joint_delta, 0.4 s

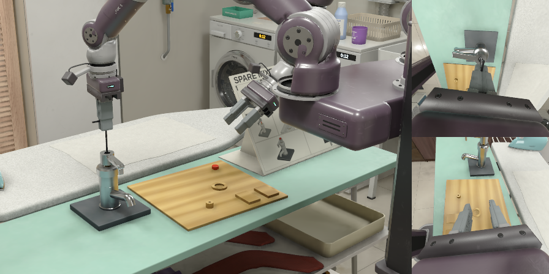R joints -14 35 61 68 102 46 2, 443 65 1045, 16 76 -63, 97 0 25, 40. L joints 27 49 21 65 0 45 -123, 506 411 1096, 0 -1 -100, 99 -10 0, 3. Torso joints 935. Base. Camera -834 1079 1621, 76 -55 -35, -58 -81 0

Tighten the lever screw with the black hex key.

L500501500499501501610497 B500500500
